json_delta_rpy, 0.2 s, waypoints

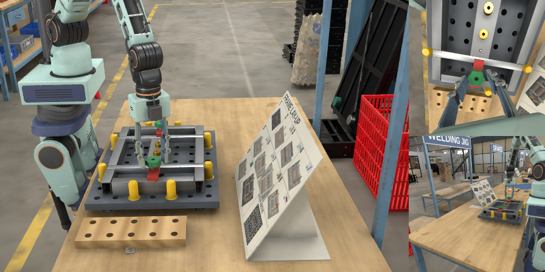R 325 -382 948, 0 0 -100, 91 42 0, 52. Base. Camera 465 -1492 1523, 0 91 -42, 100 -1 -2

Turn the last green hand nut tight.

{"arm": {"position": {"x": 0.0, "y": 0.2, "z": -0.5}, "rotation": {"roll": 0.0, "pitch": 0.0, "yaw": -1.4}}, "base": {"forward": -0.1, "left": 0.1, "turn_left": 0.0}}
